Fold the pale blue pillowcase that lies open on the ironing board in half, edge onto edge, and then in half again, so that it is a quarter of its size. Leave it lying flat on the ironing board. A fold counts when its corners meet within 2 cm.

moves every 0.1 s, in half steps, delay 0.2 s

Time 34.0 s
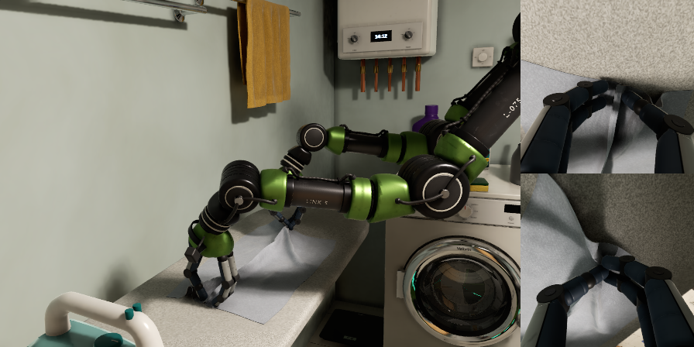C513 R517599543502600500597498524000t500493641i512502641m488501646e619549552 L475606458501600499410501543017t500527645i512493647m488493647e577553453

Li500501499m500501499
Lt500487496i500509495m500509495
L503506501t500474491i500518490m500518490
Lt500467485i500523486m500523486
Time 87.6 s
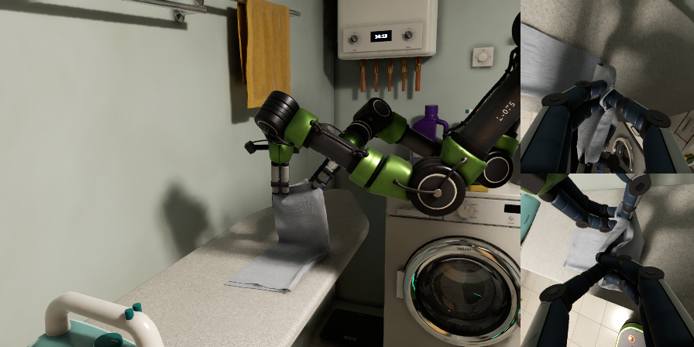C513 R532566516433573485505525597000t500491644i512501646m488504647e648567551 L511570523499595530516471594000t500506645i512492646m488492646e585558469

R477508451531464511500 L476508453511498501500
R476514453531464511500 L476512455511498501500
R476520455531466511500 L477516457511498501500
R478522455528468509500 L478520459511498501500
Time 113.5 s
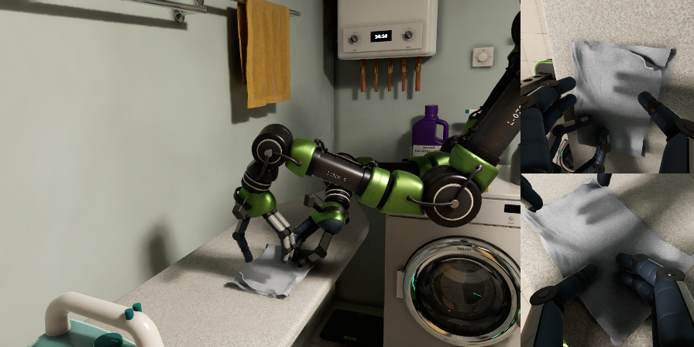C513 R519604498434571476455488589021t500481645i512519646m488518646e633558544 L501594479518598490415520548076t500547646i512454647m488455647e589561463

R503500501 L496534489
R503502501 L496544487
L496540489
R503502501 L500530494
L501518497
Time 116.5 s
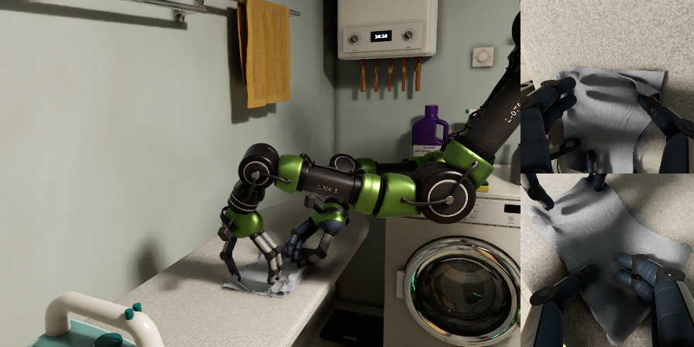C513 R519605498434571476455488589020t500481645i512519646m488518647e633558544 L494603473518598491415520548074t500546646i512454647m488454647e585558461

L482500489
Rm500502500 L487500492
L492498494t500504500
Lt500503499
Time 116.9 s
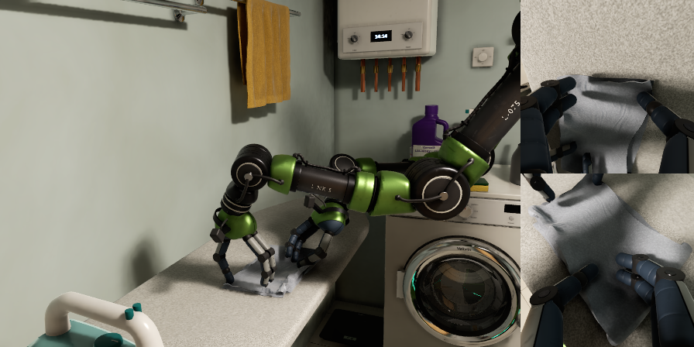C513 R519605498434571476455488589020t500481645i512519646m488518647e633558544 L491603472518598491415520548074t500546646i512454647m488454647e582556460

Lt500503499
hold
Lt500499501
Rm500502501 Lt500498501
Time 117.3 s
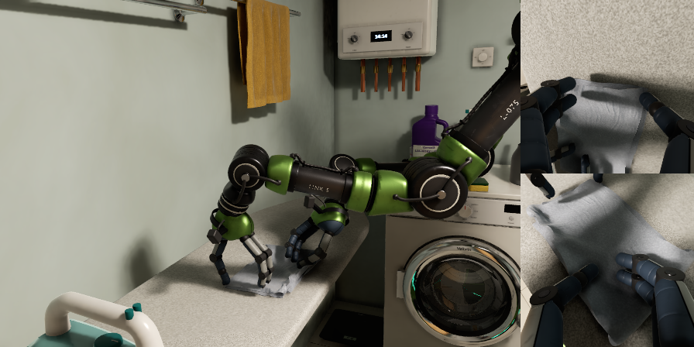C513 R519605498434571476455488589020t500481645i512519646m488518646e633558544 L489603471518598490415520548078t500549645i512454647m488454647e581555460

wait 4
L504502499
Rm500501501 L504504499
Rm500501502 L504506499
L503504501
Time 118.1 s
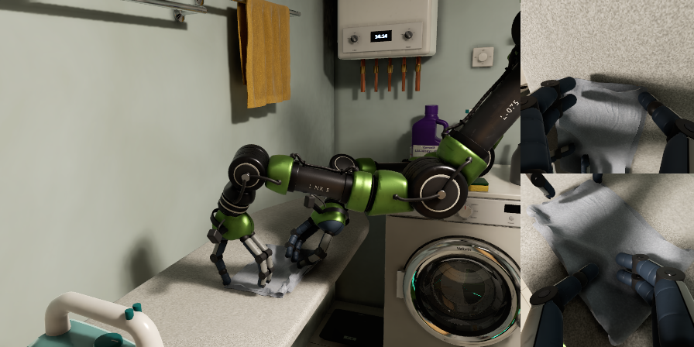C513 R519605498434571476455488589021t500481645i512519646m488518646e633558544 L490603471518598490415520548076t500547646i512454647m488454647e581555460

L504504501
hold
hold
R503502503 L503504503
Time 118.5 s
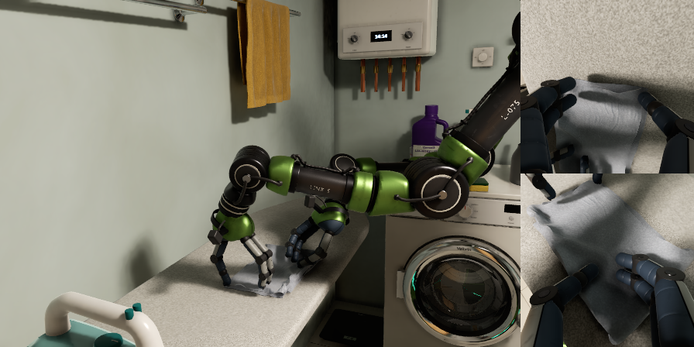C513 R519605498434571476455488589020t500481645i512519646m488518647e633558544 L490604471517598491414519548076t500547646i512454647m488454647e581556460

R504502505m500502500 L504504507
R505502509 L506504511
R506502511 L507502515
R507502515 L508502516
R508502516 L508502518t500501500
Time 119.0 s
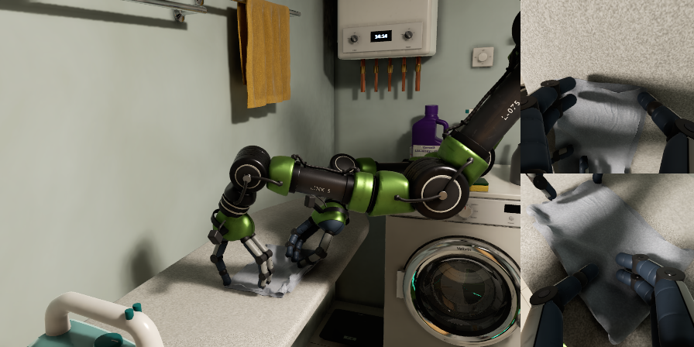C513 R519605498434571476455488589020t500481645i512519646m488518647e633559544 L490604471516598491414519548075t500546646i512454647m488454647e581556460

R508502516m500503500 L508502516
R507502515 L506502517t500502500
R508502512 L505502515
R508500510 L505502515
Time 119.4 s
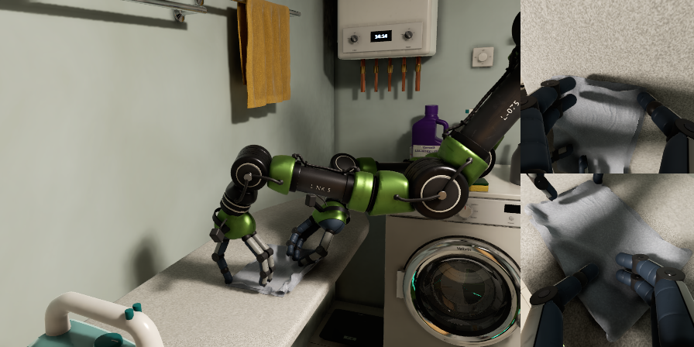C513 R520605500434571476455488589020t500481645i512519646m488518646e634559545 L490604474517598490414519548074t500546645i512454647m488454647e581556461

hold
R504500505m500502501 Lt500503500
hold
Lt500503500
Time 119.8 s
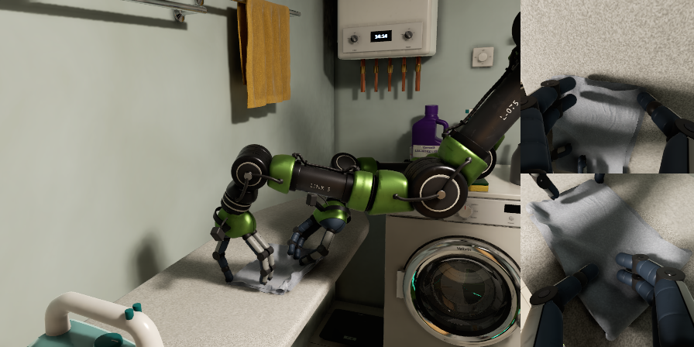C513 R520605502434571476455488589021t500481645i512519646m488519646e635560546 L490604476517598490414519548074t500546645i512454647m488454647e581556462

Lt500503500
hold
R503488503 L505488503t500503500
R504464505 L506464504501500502500
R511440509m500501501 L505442509502500506500t500503500
R524428515m500499500 L506430517506500511500t500499500
R539432521 L508434525506500513500
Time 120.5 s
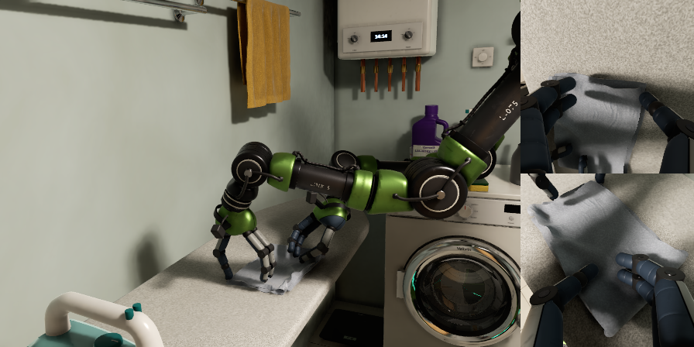C513 R520602502434571476455488589021t500481645i512519646m488520647e635560546 L491601476517598491414519548077t500549645i512454647m488454647e582556462

R547444526 L508444531506500513500
R540458525 L508460529505500509500
R527476518 Lt500499500
hold
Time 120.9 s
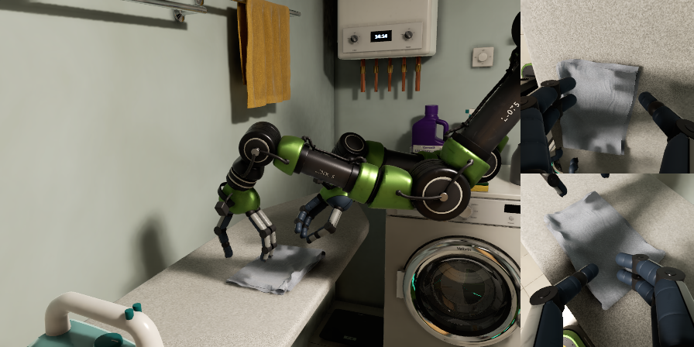C513 R526592505434571476455488589021t500481645i512519646m488519647e639562548 L491591480510599494413512548076t500548645i512454647m488454647e583557463

L501496504
hold
hold
R479506494 L503500478499500498500
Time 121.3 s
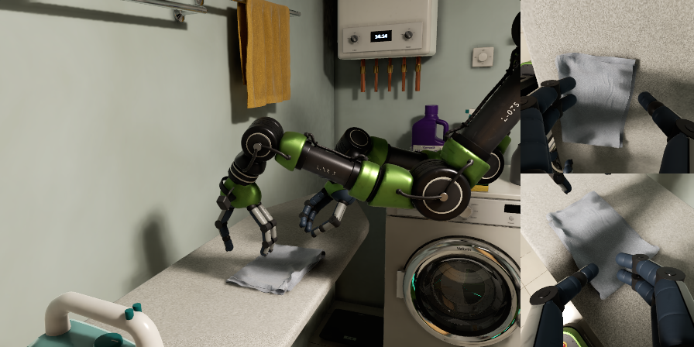C513 R528590507434571476455488589021t500481645i512519646m488519647e642564548 L491590481509599495413510549076t500547645i512454647m488454647e584557463

R454514490 L502506455499500496500
R436522486 L500514439496500495500
R434528484 L500524437496500493500
R442534486 L499530448496500493500
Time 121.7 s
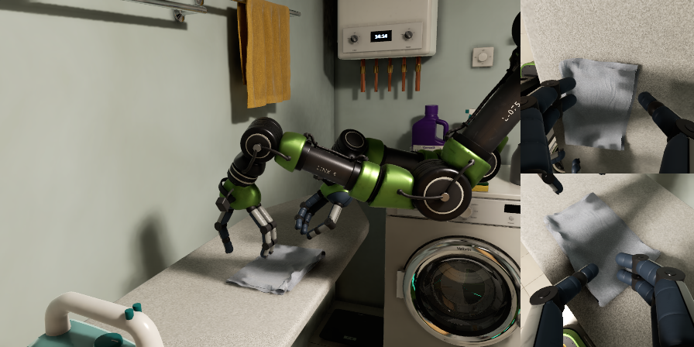C513 R524591506434571476455488589021t500481645i512519646m488519647e639562548 L491590478510599495413511549076t500547645i512454647m488454647e583557462

R454536490 L501534460496500495500
R466538493 L503536478497500497500
R477538495 L504540488497500497500
R486536496 L503542497
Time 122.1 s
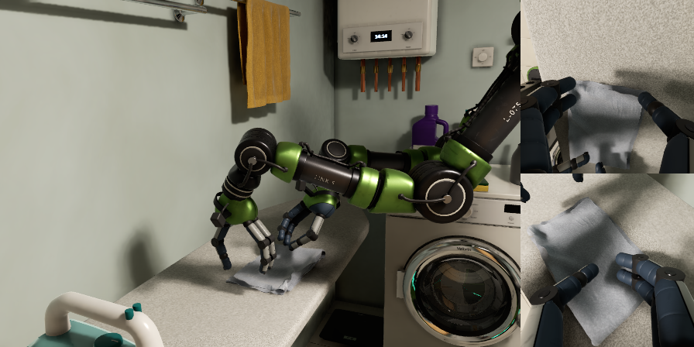C513 R514597504434571476455488589021t500481645i512519646m488519647e630557546 L491595469514599492414516548076t500547645i512454647m488454647e583557459

R493532498 L502540499
R497522499 L502528499
R500512500
L504504501
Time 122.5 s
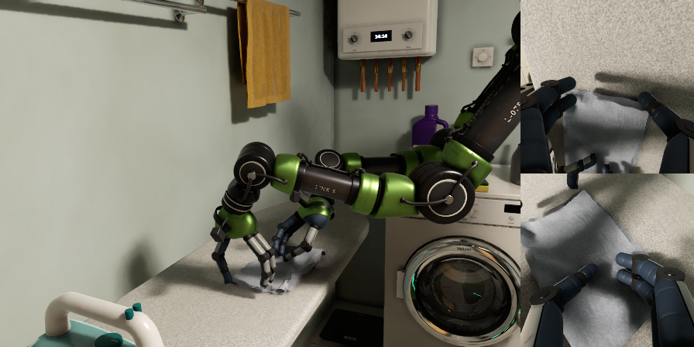C513 R511603503434571476455488589021t500481645i512519646m488519647e626554546 L491602468515599491414517548076t500547645i512454647m488454647e583557459

hold
hold
hold
hold
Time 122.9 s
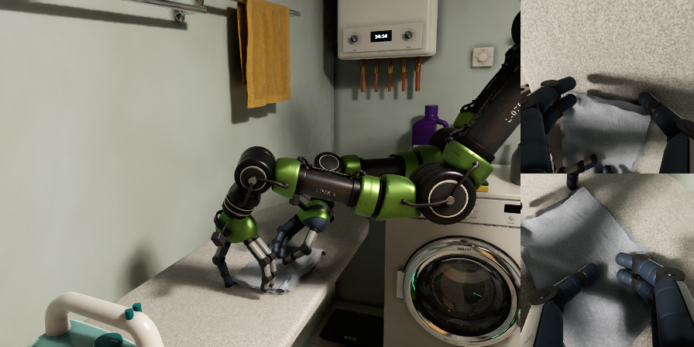C513 R511604503434571476455488589021t500481645i512519646m488519647e625553545 L491604468515599491414517548076t500547645i512454647m488454647e584558459

R503500501
hold
R504502501
hold
Rm500499499
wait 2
R503500503m500499500 L503498503
R504500505 L504498507
R505500509m500498500 L505498509
R508500510 L506498511
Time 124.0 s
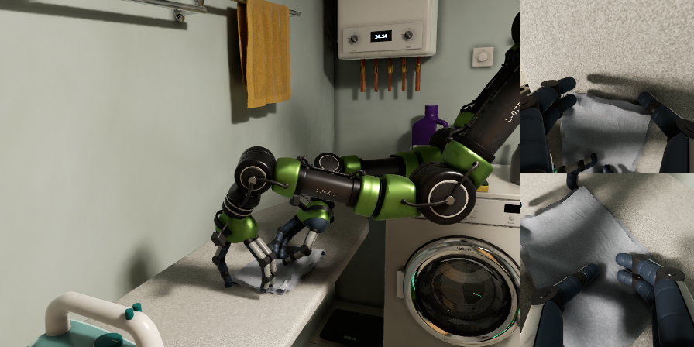C513 R511605503434571476455488589021t500481645i512519646m488519646e625553546 L491604468515599491414517548076t500547645i512454647m488454647e584558459

R508500512 L504498513
R508500512 L505498515
R508500512m500501501 L506498513
R508498510 L506498511
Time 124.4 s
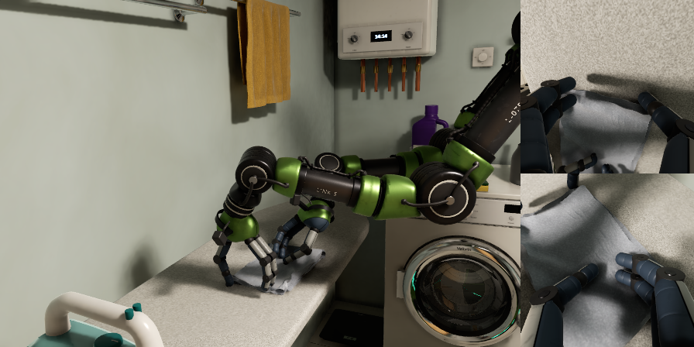C513 R511605504434571476455488589020t500481645i512519646m488517646e626554546 L491604470515599491414517548076t500547645i512454647m488454647e584558459

R505492509m500502501 L504492505
R506482506 L500484500
R511462507 L498466501
R520442508 L497448509501500502500
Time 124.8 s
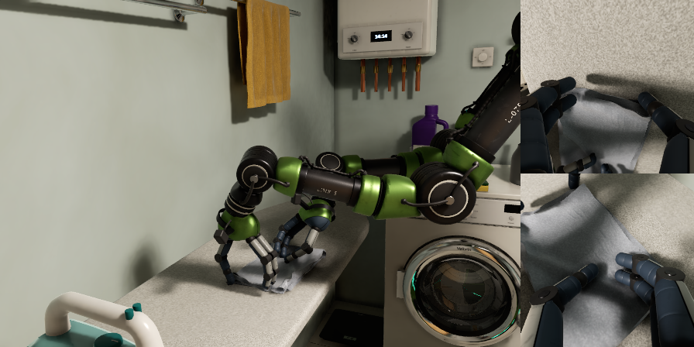C513 R512604505434571476455488589020t500481645i512519646m488516646e627555547 L492604471515599491414517548076t500547645i512454647m488454647e584558460

R539428514 L499434528504500507500
R556424521 L502430544508500512500
R549442519 L505448540
R532466513 L505470526504500507500
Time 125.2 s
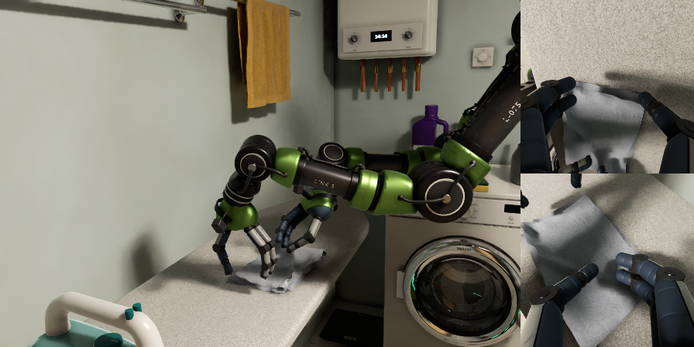C513 R515597507434571476455488589020t500481645i512519646m488518647e630557547 L491597472514599492414516548076t500547645i512454647m488454647e583557460

hold
hold
R502500499
hold
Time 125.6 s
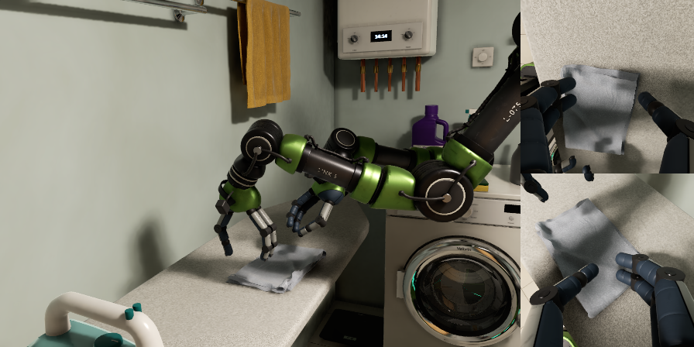C513 R521590509434571476455488589020t500481645i512519646m488518647e635560549 L491591478509599495413510549076t500547645i512454647m488454647e584558462

L504496501
R508492504t500496500i500504500m500505500 L504492499501502502500
R521470518t500487500i500512500m500513500 L502468489502504506500
R540444537t500486500i500514500m500514499 L501440477504508511500
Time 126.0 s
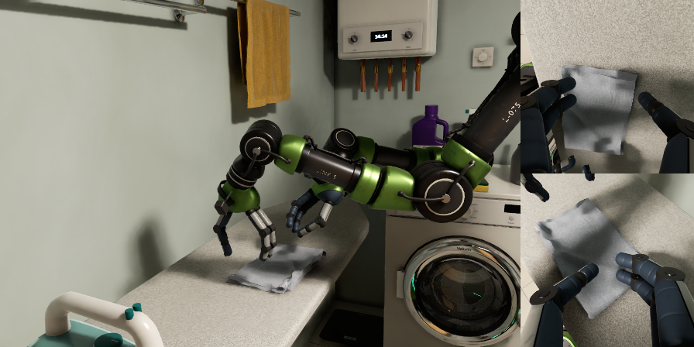C513 R520590509434571476455488589020t500481645i512519646m488518647e635560549 L491591477509599495413510549076t500547645i512454647m488454647e584558462

R556426555m500511500 L501418464508512516500
R570422563 L501410453508514518500
R578424569501502504500 L502412442508514518500
R581428570504504505500m500501500 L501418434506512517500
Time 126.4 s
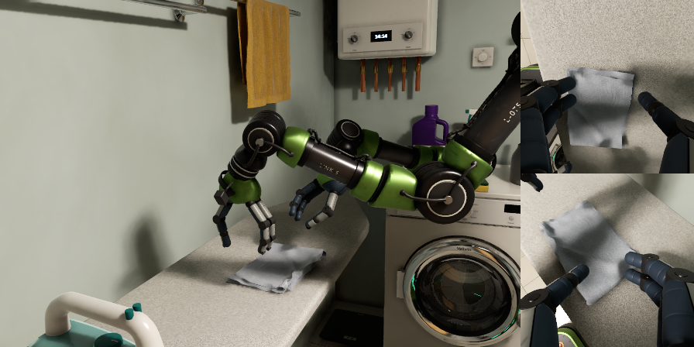C513 R525584513434571476455488589046t500468645i512531646m488531647e638562550 L490584475504600497415505552076t500547645i512454647m488454647e584558460

R583436571504506507500 L501428428506512517500
R583444571504506507500 L500436426506512517500
R582452567504506505500 L502444425507512515500
R577460565504506505500 L503452427506510513500
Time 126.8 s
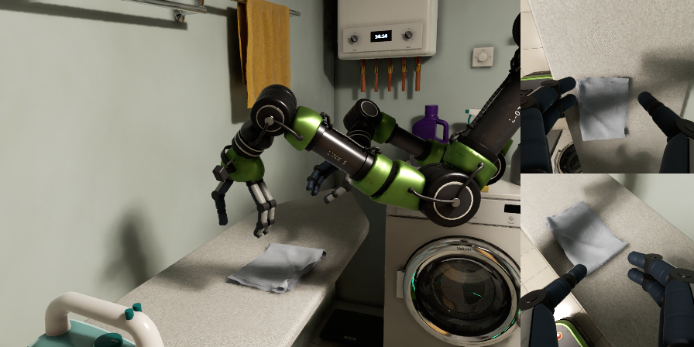C513 R537572524432570478457486589050t500466645i512533646m488533647e647566554 L490571465494600501419494558076t500547645i512454647m488454647e583558454

R570468557504506505500 L504460431504510511500
R561474549 L505470439503508509500
R543484534 L504480456
L503488478501502504500
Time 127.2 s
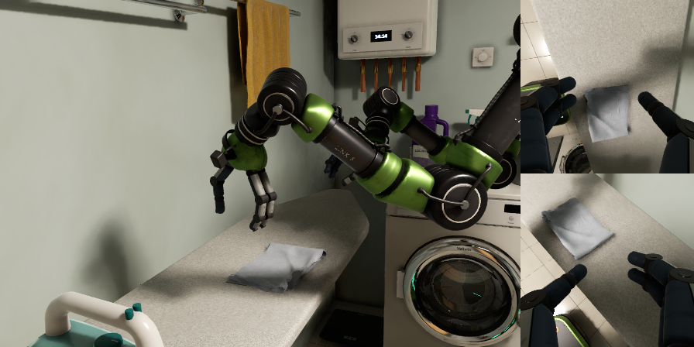C513 R551564535428567482461482590050t500466645i512533646m488533647e658570557 L489562452485599506424485563076t500547645i512454647m488454647e583557447

L502494493
hold
R503498501
hold
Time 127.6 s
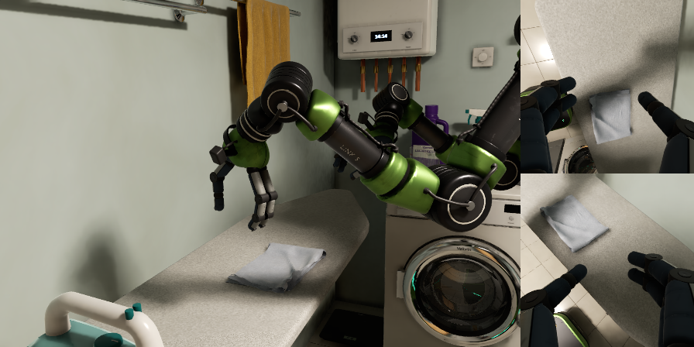C513 R555563538428567483462482591050t500466645i512533646m488533647e659571557 L490560447484598507425483564076t500547645i512454647m488454647e583556445

hold
hold
hold
hold
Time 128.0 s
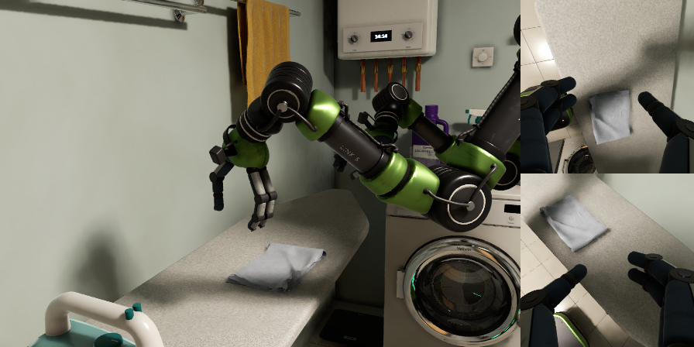C513 R555563539428567483462482591050t500466645i512533646m488533647e659571557 L489560447483598507425483564076t500547645i512454647m488454647e583556445

hold
hold
hold
hold
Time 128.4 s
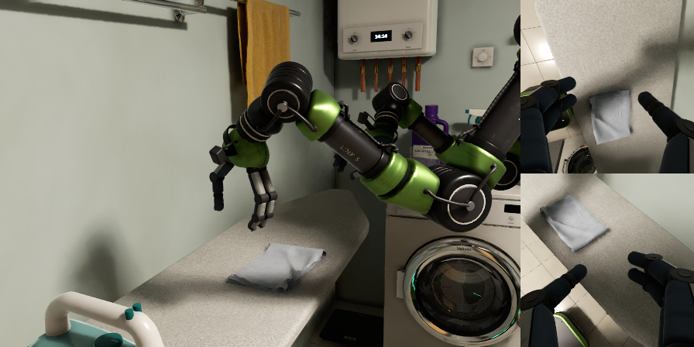C513 R555563538428567483462482591050t500466645i512533646m488533647e659571557 L489560447483598507425483564076t500547645i512454647m488454647e583556445

done
